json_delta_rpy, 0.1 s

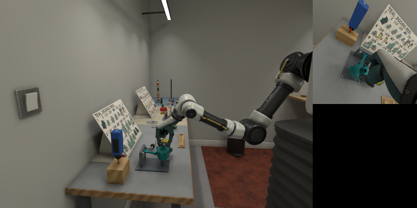R 568 -289 933, 0 0 -100, 90 -43 0, 13, tips 15 27 124, 15 66 126, 6 44 74, -10 40 66, -21 39 59. Base. Camera 699 507 1300, -12 -97 -21, -99 12 -2

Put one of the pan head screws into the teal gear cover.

{"arm": {"grip": 0.19, "thumb": {"thumb_x": -0.1, "thumb_y": -3.5, "thumb_z": 1.0}, "index": {"index_x": 0.2, "index_y": 6.5, "index_z": 1.0}, "middle": {"middle_x": 0.1, "middle_y": -0.9, "middle_z": 4.0}}}
